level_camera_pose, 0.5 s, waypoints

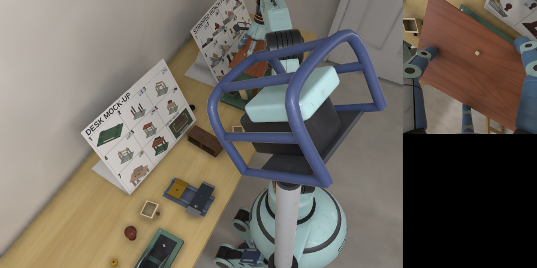R 216 964 1101, -8 98 -17, 46 19 87, 139, tips 0 -65 151, 75 34 145, -77 36 144. Base. Camera 1167, 0 80 59, 100 -1 0
R554741525492598483546519587139t500500500i500500500m500500500 B500500500

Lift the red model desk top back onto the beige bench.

R551734524492598483546518587124i474495506m525495507
